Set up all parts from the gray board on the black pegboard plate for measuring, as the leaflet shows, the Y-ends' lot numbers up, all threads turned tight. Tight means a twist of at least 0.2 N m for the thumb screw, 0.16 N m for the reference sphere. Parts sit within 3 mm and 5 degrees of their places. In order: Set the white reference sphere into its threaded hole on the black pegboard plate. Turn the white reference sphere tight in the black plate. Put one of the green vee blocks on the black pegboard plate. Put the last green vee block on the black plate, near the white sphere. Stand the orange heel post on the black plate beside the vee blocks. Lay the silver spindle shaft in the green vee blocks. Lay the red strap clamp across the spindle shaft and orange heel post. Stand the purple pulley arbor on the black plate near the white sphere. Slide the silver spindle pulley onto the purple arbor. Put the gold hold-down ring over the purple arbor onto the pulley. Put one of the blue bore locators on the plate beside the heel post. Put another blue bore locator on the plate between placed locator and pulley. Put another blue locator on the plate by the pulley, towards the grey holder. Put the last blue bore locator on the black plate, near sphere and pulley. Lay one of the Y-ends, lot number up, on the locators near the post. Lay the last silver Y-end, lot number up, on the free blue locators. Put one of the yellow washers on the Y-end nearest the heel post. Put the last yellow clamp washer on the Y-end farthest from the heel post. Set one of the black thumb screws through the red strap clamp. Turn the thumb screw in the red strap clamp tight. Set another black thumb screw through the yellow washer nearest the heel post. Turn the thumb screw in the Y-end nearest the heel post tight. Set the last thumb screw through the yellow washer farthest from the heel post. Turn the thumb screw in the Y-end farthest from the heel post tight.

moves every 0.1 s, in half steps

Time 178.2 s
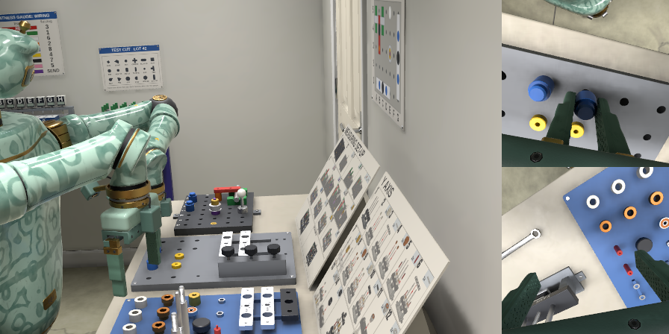C516 R442612487500600500532500595110e392563435 L432646596501600500503500600024e432576667

L525462532
L548480559
L559492580
L556498590500500500500
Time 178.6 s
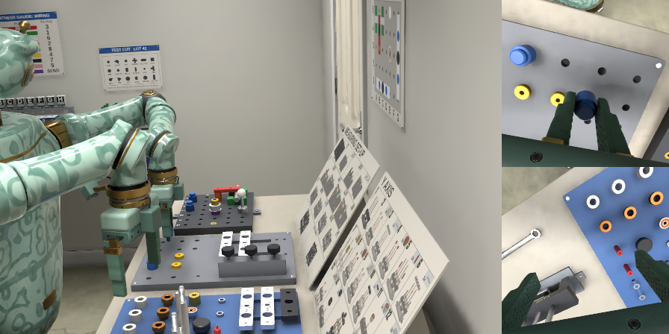C516 R442612487500600500532500595110e392563435 L439639604500600500503500600024e423575676

L547500596
L538500600
L530500602
L523502605
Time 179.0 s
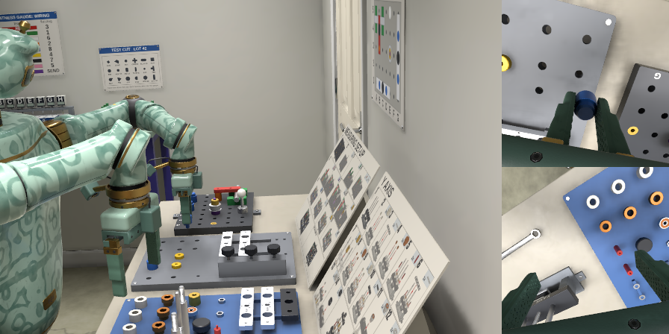C516 R442612487500600500532500595110e392563435 L450639628500600499503501600024e409579687

L521504604
L519508596
L514518567
L507528535
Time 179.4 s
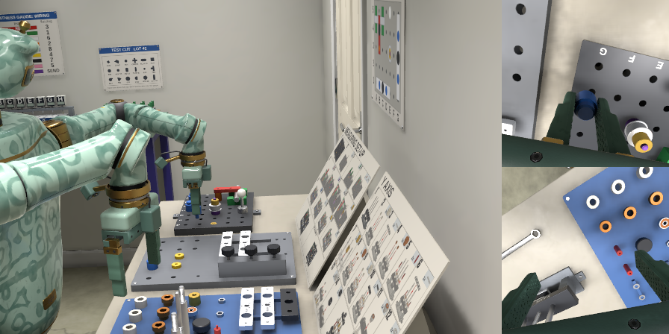C516 R442612487500600500532500595110e392563435 L453641647500600500503500600024e398582693

L503520511
hold
hold
L498500499
hold
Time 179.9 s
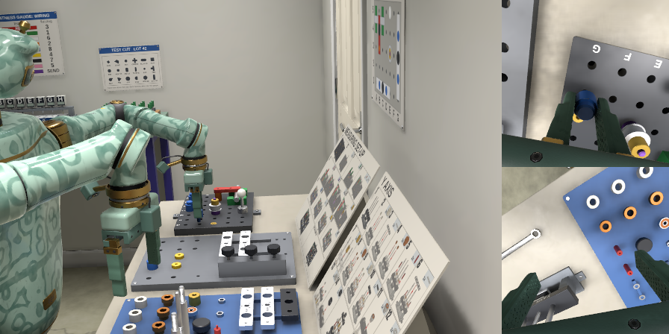C516 R442612487500600500532500595110e392563435 L454644648500600500503500600024e397582693

L500504500
L501508498
L501508498
L499504497
